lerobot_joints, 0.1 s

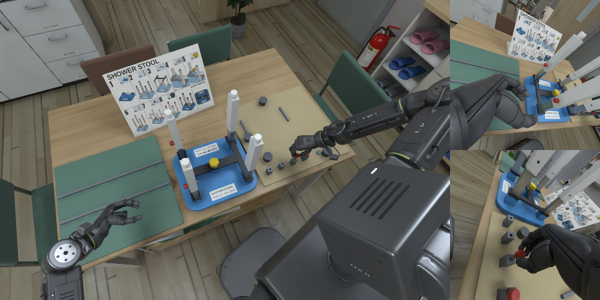R joints -9 111 -43 130 -12 0 84, 315 -337 833, 0 0 -100, 75 67 0, 10, tips 13 29 104, 20 53 105, 5 50 105, -8 34 53, -18 33 48. L joints 45 78 -48 99 130 -60 26, 462 275 997, -35 -83 -44, -90 17 39, 36, tips 13 -15 104, 19 -63 106, 5 -64 105, -8 -34 55, -18 -33 50. Torso joints 699. Base. Camera 182 183 1683, 35 -31 -88, -63 -77 2
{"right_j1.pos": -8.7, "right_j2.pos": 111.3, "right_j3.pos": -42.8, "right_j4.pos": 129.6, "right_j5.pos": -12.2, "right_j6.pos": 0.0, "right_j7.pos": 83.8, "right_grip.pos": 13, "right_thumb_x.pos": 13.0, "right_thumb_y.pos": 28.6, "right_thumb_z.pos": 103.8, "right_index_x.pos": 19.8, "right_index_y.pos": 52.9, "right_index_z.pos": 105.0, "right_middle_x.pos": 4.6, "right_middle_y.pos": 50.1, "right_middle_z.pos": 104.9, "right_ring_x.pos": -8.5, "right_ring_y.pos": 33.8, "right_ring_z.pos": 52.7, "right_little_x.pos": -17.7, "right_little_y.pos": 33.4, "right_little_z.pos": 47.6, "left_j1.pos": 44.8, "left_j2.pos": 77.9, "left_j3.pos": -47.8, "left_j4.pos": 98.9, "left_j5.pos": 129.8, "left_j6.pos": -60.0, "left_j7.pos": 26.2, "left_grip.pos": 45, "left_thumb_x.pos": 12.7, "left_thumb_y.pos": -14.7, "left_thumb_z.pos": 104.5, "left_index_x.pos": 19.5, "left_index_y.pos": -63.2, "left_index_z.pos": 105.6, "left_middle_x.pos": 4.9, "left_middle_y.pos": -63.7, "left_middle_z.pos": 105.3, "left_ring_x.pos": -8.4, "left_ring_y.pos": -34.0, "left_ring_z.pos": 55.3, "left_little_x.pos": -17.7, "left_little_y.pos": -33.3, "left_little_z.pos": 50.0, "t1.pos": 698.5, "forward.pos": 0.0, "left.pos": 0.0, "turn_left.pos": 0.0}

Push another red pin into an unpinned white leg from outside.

{"right_j1.pos": -2.5, "right_j2.pos": 109.4, "right_j3.pos": -41.4, "right_j4.pos": 122.8, "right_j5.pos": -10.3, "right_j6.pos": 12.3, "right_j7.pos": 84.5, "right_grip.pos": 0, "right_thumb_x.pos": 13.8, "right_thumb_y.pos": 40.6, "right_thumb_z.pos": 99.5, "right_index_x.pos": 18.8, "right_index_y.pos": 45.7, "right_index_z.pos": 102.9, "right_middle_x.pos": 4.6, "right_middle_y.pos": 45.1, "right_middle_z.pos": 102.7, "right_ring_x.pos": -8.5, "right_ring_y.pos": 33.8, "right_ring_z.pos": 51.0, "right_little_x.pos": -17.8, "right_little_y.pos": 33.4, "right_little_z.pos": 46.1, "left_j1.pos": 45.0, "left_j2.pos": 77.8, "left_j3.pos": -47.8, "left_j4.pos": 98.8, "left_j5.pos": 129.6, "left_j6.pos": -60.0, "left_j7.pos": 26.4, "left_grip.pos": 45, "left_thumb_x.pos": 12.8, "left_thumb_y.pos": -13.9, "left_thumb_z.pos": 104.5, "left_index_x.pos": 19.5, "left_index_y.pos": -63.1, "left_index_z.pos": 105.6, "left_middle_x.pos": 4.9, "left_middle_y.pos": -63.8, "left_middle_z.pos": 105.2, "left_ring_x.pos": -8.4, "left_ring_y.pos": -34.2, "left_ring_z.pos": 54.9, "left_little_x.pos": -17.4, "left_little_y.pos": -33.3, "left_little_z.pos": 50.2, "t1.pos": 698.4, "forward.pos": 0.0, "left.pos": 0.0, "turn_left.pos": 0.0}
